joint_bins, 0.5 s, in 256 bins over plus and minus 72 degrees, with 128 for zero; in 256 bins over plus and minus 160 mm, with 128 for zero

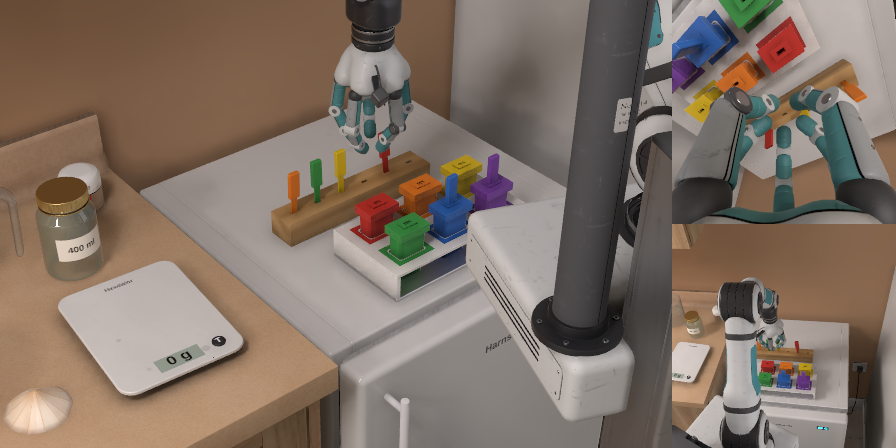R joints -25 27 108 0 45 1, 524 217 174, 1 1 -100, 91 41 1, 27, tips 0 -21 147, 22 -7 147, 13 18 147, -13 18 147, -21 -7 147. Torso joints 769. Base. Camera -811 638 1001, 79 -22 -57, -27 -96 -1

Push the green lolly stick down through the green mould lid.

122 150 99 127 136 136 44 128 128 128 127 128 128 128 128 128 128 128 128 128 128 128 128 128 128 128
